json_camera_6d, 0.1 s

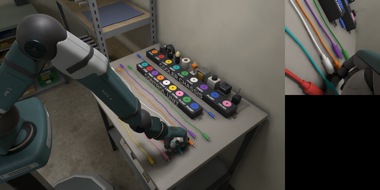R 143 214 759, 27 87 40, 88 -39 25, 0, tips 18 35 106, 19 57 108, 6 43 68. Base. Camera 1537, -8 -72 -69
{"arm": {"position": [0.143, 0.214, 0.759], "rotation": [-0.380, -0.285, 0.880, 0.884, -0.393, 0.254], "gripper": 0.000, "thumb": [0.018, 0.035, 0.106], "index": [0.019, 0.057, 0.108], "middle": [0.006, 0.043, 0.068]}, "base": [0.000, 0.000, 0.000]}

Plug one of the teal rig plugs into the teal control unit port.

{"arm": {"position": [0.143, 0.216, 0.760], "rotation": [-0.379, -0.282, 0.882, 0.885, -0.389, 0.256], "gripper": 0.000, "thumb": [0.020, 0.054, 0.094], "index": [0.023, 0.038, 0.095], "middle": [0.006, 0.043, 0.065]}, "base": [0.000, 0.000, 0.000]}
